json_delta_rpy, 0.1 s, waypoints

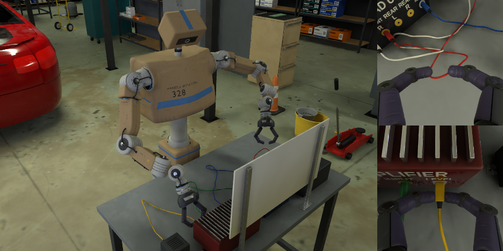R 559 -317 33, 61 -1 -79, -1 -100 0, 8, tips 0 -14 129, 0 12 130. L 387 311 100, 47 -40 -79, -64 -76 0, 22, tips 0 20 130, 0 -19 130. Base. Camera 1333 -968 1054, -69 54 -48, 62 79 -1

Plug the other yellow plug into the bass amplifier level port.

{"right": {"position": {"x": -6.1, "y": -0.4, "z": 8.7}, "rotation": {"roll": -0.1, "pitch": 0.1, "yaw": 0.2}, "grip": 0.20, "thumb": {"thumb_x": 0.0, "thumb_y": -11.3, "thumb_z": 0.3}, "index": {"index_x": 0.0, "index_y": 11.9, "index_z": 0.4}}, "left": {"position": {"x": 0.5, "y": 0.0, "z": -0.3}, "rotation": {"roll": 0.1, "pitch": -0.3, "yaw": -0.6}, "grip": 0.18, "thumb": {"thumb_x": 0.0, "thumb_y": -0.1, "thumb_z": 0.0}, "index": {"index_x": 0.0, "index_y": -1.2, "index_z": -0.6}}, "base": {"forward": 0.0, "left": 0.7, "turn_left": 0.1}}
